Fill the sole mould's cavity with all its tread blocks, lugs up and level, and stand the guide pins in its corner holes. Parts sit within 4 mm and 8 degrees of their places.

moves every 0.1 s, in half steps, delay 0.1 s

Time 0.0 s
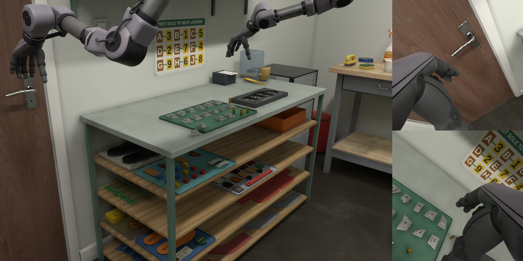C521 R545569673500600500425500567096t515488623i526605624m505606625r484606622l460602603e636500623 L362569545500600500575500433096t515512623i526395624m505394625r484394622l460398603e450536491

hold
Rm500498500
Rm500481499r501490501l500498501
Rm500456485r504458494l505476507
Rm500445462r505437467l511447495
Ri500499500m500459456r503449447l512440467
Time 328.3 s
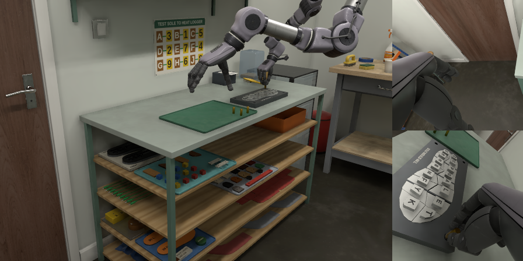C521 R600625778502600498422500438005t515535624i521554626m505555625r488542559l472539553e647515756 L508569516500600500600500506096t515512623i526395624m505394625r484394622l460398603e608536539

R500506500
R500506500
R500506500
R500506500
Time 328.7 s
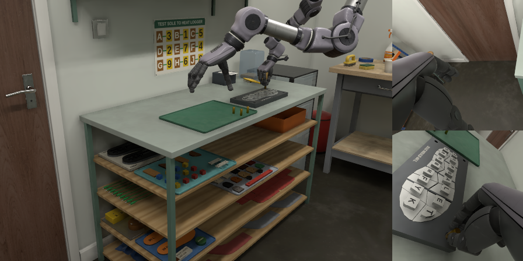C521 R600626778502600499421501439004t515535624i521554626m505555625r488542559l472539553e647516755 L508569516500600500600500506096t515512623i526395624m505394625r484394622l460398603e608536539

R500506500
hold
hold
hold
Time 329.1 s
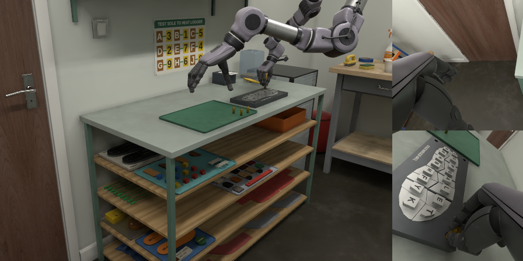C521 R600627778502600499421501439004t515535624i521554626m505555625r488542559l472539553e646517754 L508569516500600500600500506096t515512623i526395624m505394625r484394622l460398603e608536539

R502500499t501505499
R502498499
R502496499
R500494500
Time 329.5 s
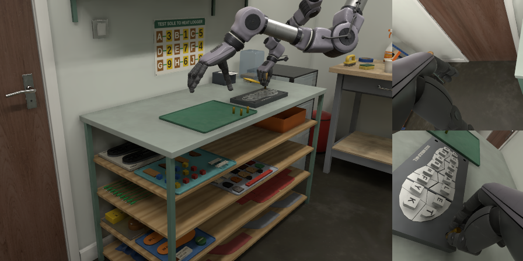C521 R600627778502600499421501439004t515535624i521554626m505555625r488542559l472539553e646517755 L508569516500600500600500506096t515512623i526395624m505394625r484394622l460398603e608536539

hold
hold
hold
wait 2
R500502500498498507500
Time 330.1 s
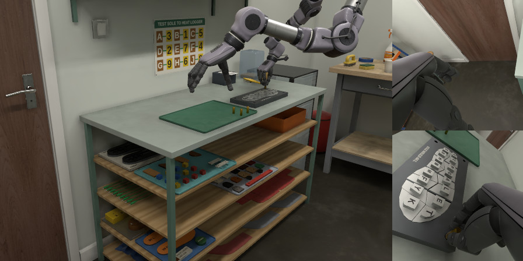C521 R600626778502600499421501439004t515535624i521554626m505555625r488542559l472539553e647516755 L508569516500600500600500506096t515512623i526395624m505394625r484394622l460398603e608536539

R503504500498498513500
R503504500498500510500
R500504500
R499506498
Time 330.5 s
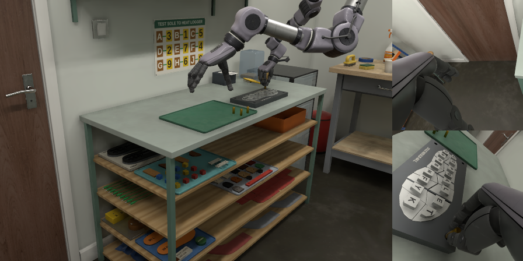C521 R600626778497600498422496438004t515535624i521554626m505555625r488542559l472539553e646517754 L508569516500600500600500506096t515512623i526395624m505394625r484394622l460398603e608536539

R499506498
R500504500
hold
hold
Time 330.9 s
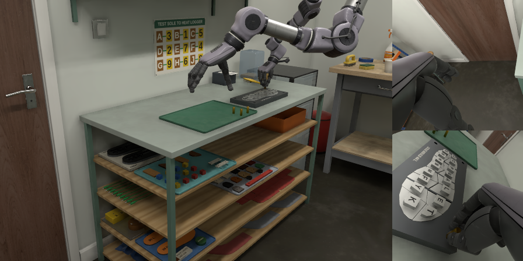C521 R600628778496600497422496438004t515535624i521554626m505555625r488542559l472539553e645518754 L508569516500600500600500506096t515512623i526395624m505394625r484394622l460398603e608536539

hold
R500506500
R500510500
R500512500
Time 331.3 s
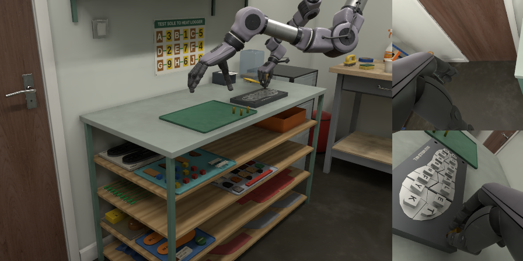C521 R600628778496600497422496438004t515535624i521554626m505555625r488542559l472539553e644519753 L508569516500600500600500506096t515512623i526395624m505394625r484394622l460398603e608536539

R500508500
hold
hold
R500502500
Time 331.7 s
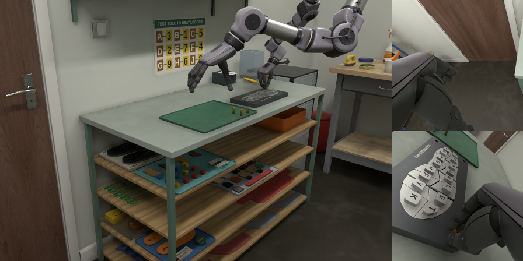C521 R600630778496600497421496438004t515535624i521554626m505555625r488542559l472539553e643521752 L508569516500600500600500506096t515512623i526395624m505394625r484394622l460398603e608536539

hold
hold
Rt500504499i500498499
Rt500501500i500499500m500499500
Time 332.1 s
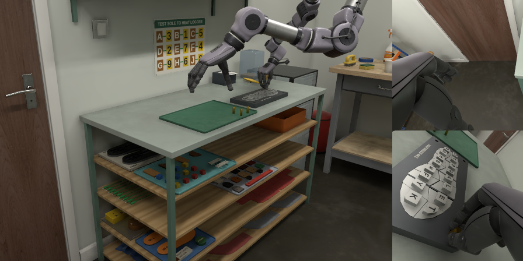C521 R600630778496600497422496438004t515535624i521554626m505554625r488542559l472539553e642521752 L508569516500600500600500506096t515512623i526395624m505394625r484394622l460398603e608536539

Rt500499500i500501500m500501500
hold
Rt500499500i500501500m500501500
Ri500502500m500501500
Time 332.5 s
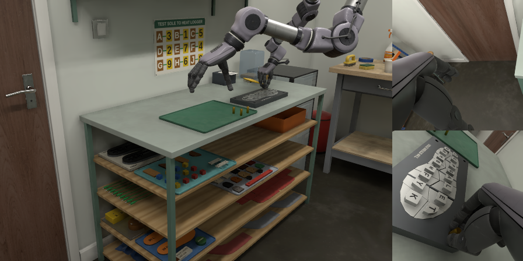C521 R600630778496600497421496438007t515533624i521555626m505556625r488542559l472539553e642521752 L508569516500600500600500506096t515512623i526395624m505394625r484394622l460398603e608536539

Rt500497500i500504500m500504500
Rt500494500i501507500m500508500r500499502l500499502
Rt500495500i501507500r500499504l500499504
Rt500498500m500504500r500499505l500499504
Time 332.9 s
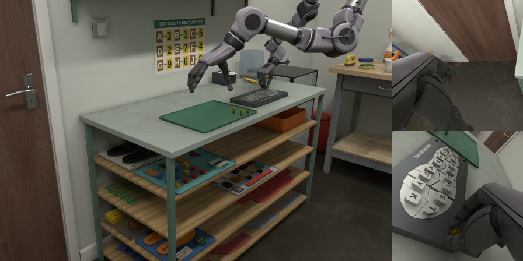C521 R600630778496600497422496438016t515529624i522560626m505561625r488541560l473539554e642521752 L508569516500600500600500506096t515512623i526395624m505394625r484394622l460398603e608536539

Rt500501500r500499504l500499504
R500498500t500502500r500499503
R500494500
R501482502
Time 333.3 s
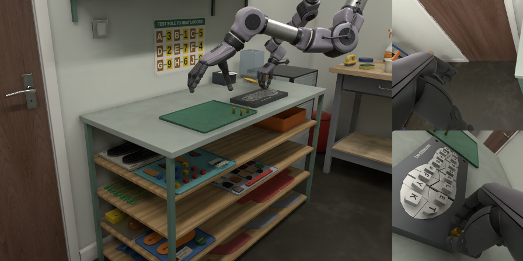C521 R600630778497600497421496438019t515529624i522563626m505563625r489540565l473538559e642521752 L508569516500600500600500506096t515512623i526395624m505394625r484394622l460398603e608536539

R500468500t500499500i500502500m500501500
R496454493501496502500t500496500i500504500m500504500
R489448478501492502500
R480460446500480500500t500498500
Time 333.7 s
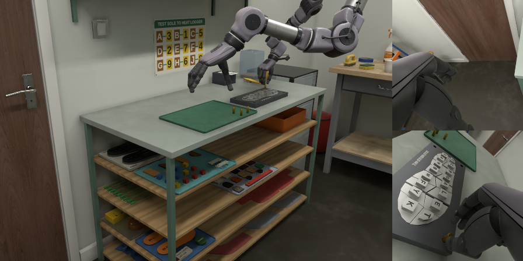C521 R600622777496600498423496437023t515528625i522566626m505566625r489540566l473538559e648514756 L508569516500600500600500506096t515512623i526395624m505394625r484394622l460398603e608536539

R470478418499470498500
R462492399497464500500
R460496397500462500500
R462498399500462500500
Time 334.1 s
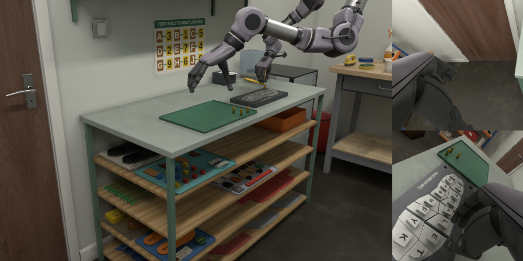C521 R593618760497600497437496422026t515526625i522567626m505567625r489540566l473538559e652508760 L508569516500600500600500506096t515512623i526395624m505394625r484394622l460398603e608536539

R460500395500460500500
R462500399500462500500
R462500399502462499500
R462500399502462499500
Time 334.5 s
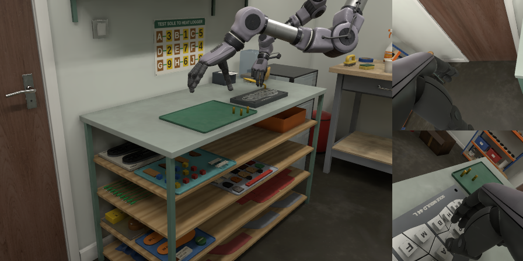C521 R585618739498600497461497408026t515526625i522567626m505567625r489540566l473538559e653516754 L508569516500600500600500506096t515512623i526395624m505394625r484394622l460398603e608536539

R460500397502462499500
R462500396502460499500
R460500397500462500500
R460498395500462500500
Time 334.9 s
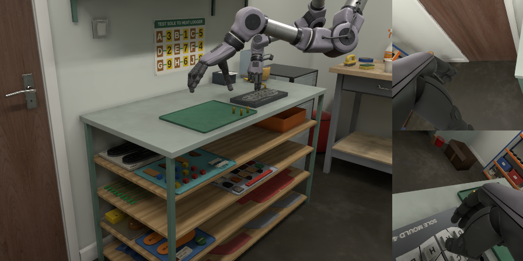C521 R578618718500600498488498401026t515526625i522567626m505567625r489540566l473538559e649532739 L508569516500600500600500506096t515512623i526395624m505394625r484394622l460398603e608536539

R460498395502462499500
R460500397502460499500
R460500397502460499500
R463500400503462500500
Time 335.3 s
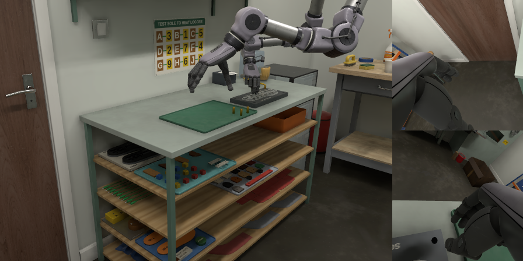C521 R569618697500600498516498401026t515526625i522567626m505567625r489540566l473538559e640546718 L508569516500600500600500506096t515512623i526395624m505394625r484394622l460398603e608536539

R465500406503466500500
R469502414500468500500
R473506428500474500500
R479516444502480499500
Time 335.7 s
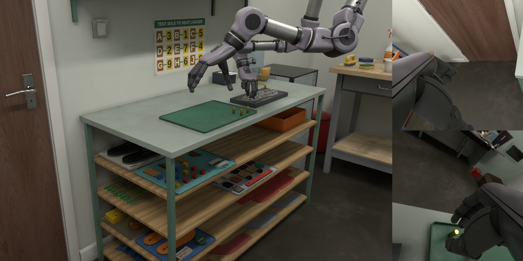C521 R562618679500600499539499408026t515526625i522567626m505567625r489540566l473538559e627551695 L508569516500600500600500506096t515512623i526395624m505394625r484394622l460398603e608536539

R485524458502484499500
R493528480
R498526494
R501518502
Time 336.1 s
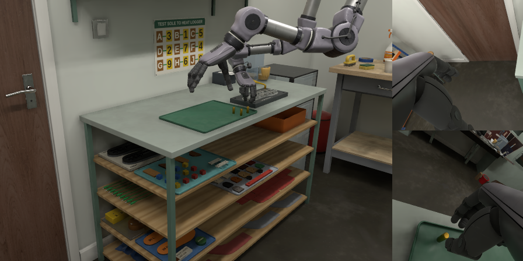C521 R560623671501600500547499412026t515526625i522567626m505567625r489540566l473538559e620550685 L508569516500600500600500506096t515512623i526395624m505394625r484394622l460398603e608536539

hold
hold
hold
R502510499500500503500
R500520497
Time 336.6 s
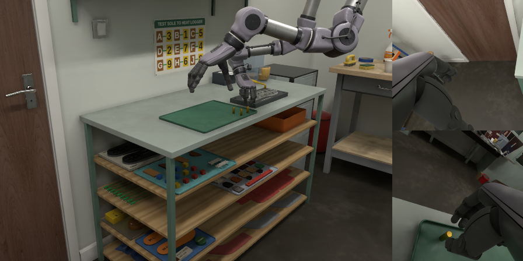C521 R560625672500600500547499412026t515526625i522567626m505567625r489540566l473538559e619550685 L508569516500600500600500506096t515512623i526395624m505394625r484394622l460398603e608536539

R503526497
R500524500
R500520500
R498514501
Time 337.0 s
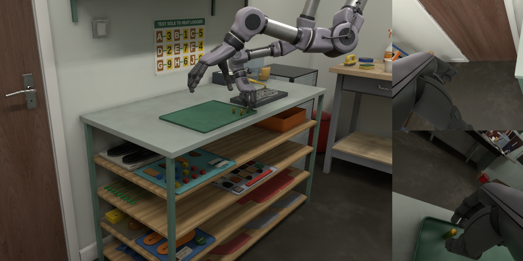C521 R560630671500600499547500412026t515526625i522567626m505567625r489540566l473538559e618550684 L508569516500600500600500506096t515512623i526395624m505394625r484394622l460398603e608536539

R500508500
hold
hold
Rt500503500i500497500m500498500
Rt500506500i499494500m500495500
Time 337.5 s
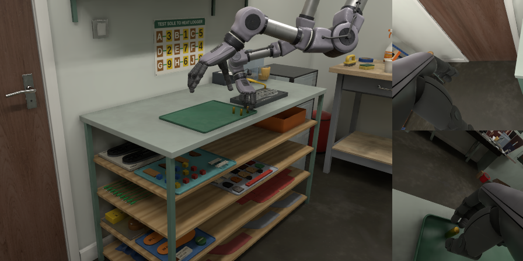C521 R560631671499600499547500412026t515526625i522567626m505567625r489540566l473538559e617550684 L508569516500600500600500506096t515512623i526395624m505394625r484394622l460398603e608536539

Rt500506500i499494500m500495500
Rt500505500i499493500m500494500
Rt500505500i499493500m500494500
Rt500505500i499493500m500494500
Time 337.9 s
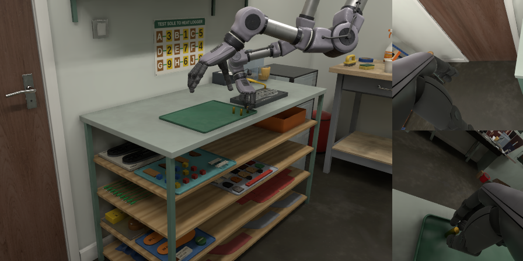C521 R560631671499600499547500412014t515533625i522561626m505562626r489540566l473538559e617550684 L508569516500600500600500506096t515512623i526395624m505394625r484394622l460398603e608536539

Rt500505500i499493500m500494500
Rt500500499i500498499m500494500
Rt500500499m500494499
Rt501507498i499493498m500499499
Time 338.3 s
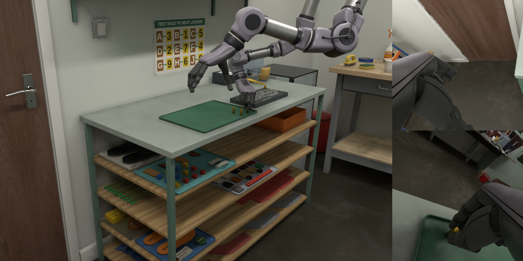C521 R560631671499600499547500412006t515535625i521556627m505555626r489540566l473538559e617550684 L508569516500600500600500506096t515512623i526395624m505394625r484394622l460398603e608536539

Rt501510498r500500498l500500498
R500496500t501509498r500500497
R500494500t501507498m500499499l500500497
R500488500m500498499r500500497
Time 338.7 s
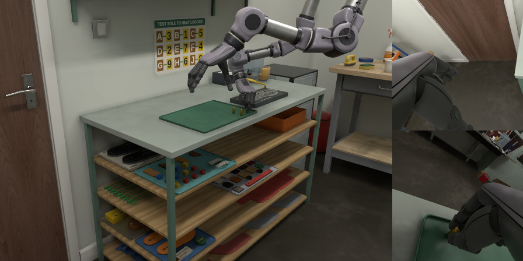C521 R560631671499600499547500412005t514535625i521555627m505555626r489540564l473538558e617550684 L508569516500600500600500506096t515512623i526395624m505394625r484394622l460398603e608536539

R500480500r500501498l500501498
R500466500
R500456500
R500450500
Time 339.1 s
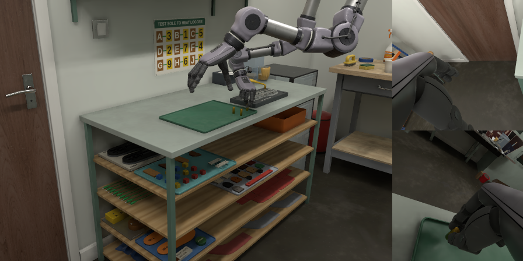C521 R560627671499600500547500412005t514535625i521555627m505555625r489541561l473538555e619550684 L508569516500600500600500506096t515512623i526395624m505394625r484394622l460398603e608536539

R500452500t502508498r500500499
R500470500m500498499l500500499
R500488500r500501498
Ri499493497
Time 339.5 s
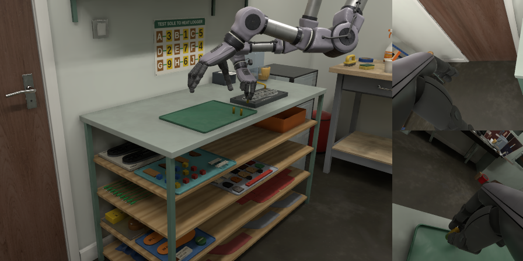C521 R560618671499600500547500412005t515535625i521555627m505555625r489541560l473538555e622551684 L508569516500600500600500506096t515512623i526395624m505394625r484394622l460398603e608536539

hold
R500500503
R507496518502500499500
R514490538500500497500
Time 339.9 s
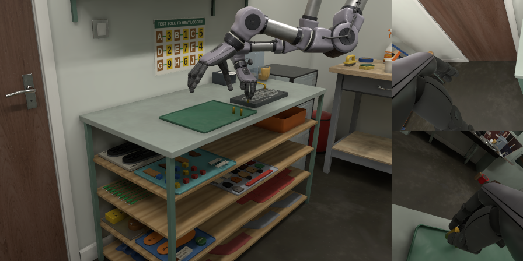C521 R560617671499600500547500412005t515535625i521555626m505555625r488542559l473538554e622551685 L508569516500600500600500506096t515512623i526395624m505394625r484394622l460398603e608536539

R525486560500500494500
R531488576499500493500
R535492588498500491500
R535500591498500491500
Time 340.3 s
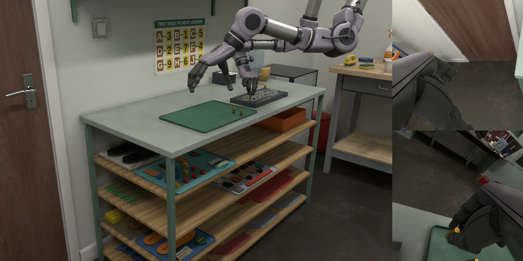C521 R565615682503600500547499412005t515535625i521555626m505554625r488542559l473538554e626551694 L508569516500600500600500506096t515512623i526395624m505394625r484394622l460398603e608536539

R531508583499500493500
R527520569499500493500
R518534543
R507542518
